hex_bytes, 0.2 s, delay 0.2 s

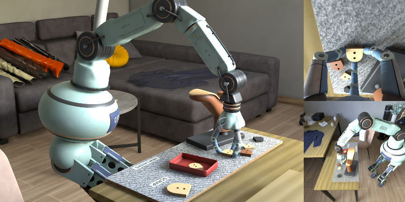R 266 609 1443, -1 100 0, -38 0 92, 44, tips 0 -32 147, 29 17 147, -22 12 147. Base. Camera 636, 0 28 96, 100 1 0

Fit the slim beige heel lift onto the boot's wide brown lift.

800800800800800800D3680084D7E679A7CD7E08437DD7D8800800800
